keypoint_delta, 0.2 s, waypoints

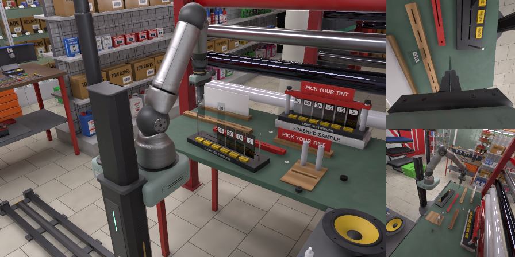R 17 537 1472, 0 100 0, -69 0 -73, 3. Base. Camera 715, -2 43 90, 100 4 0

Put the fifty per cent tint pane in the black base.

R520509440495500496500500503
